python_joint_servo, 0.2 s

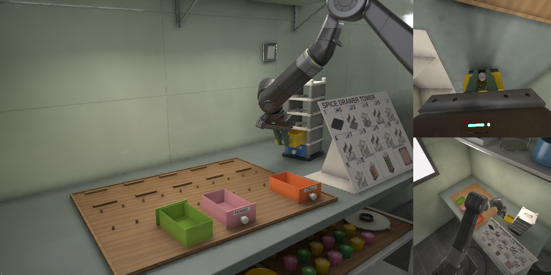R joints -16 58 74 -33 56 117, 664 17 92, 8 -45 -89, 99 17 0, 17. Torso joints 515. Base. Camera -127 965 410, 78 -58 -24, -60 -80 -3
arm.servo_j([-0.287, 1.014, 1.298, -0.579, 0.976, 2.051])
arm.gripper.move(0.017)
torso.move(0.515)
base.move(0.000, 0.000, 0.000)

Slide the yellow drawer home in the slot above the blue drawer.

arm.servo_j([-0.241, 1.017, 1.298, -0.598, 0.957, 2.022])
arm.gripper.move(0.001)
